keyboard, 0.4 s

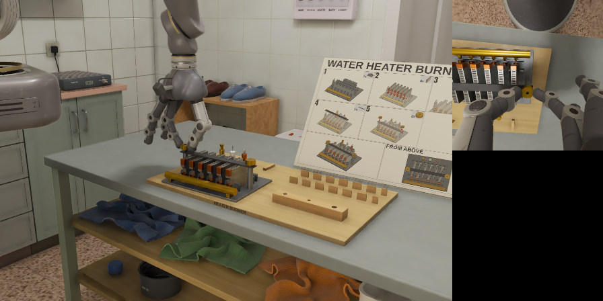R -98 289 1059, 0 100 0, -81 0 58, 18, tips 0 -22 175, 30 94 176, 0 20 177, -30 95 176. Base. Camera 389, 0 28 96, 100 -1 0

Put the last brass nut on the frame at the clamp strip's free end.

> e44 x14 thumb 0 -3 1 index 0 8 -4 middle 0 5 2 ring 0 9 -4
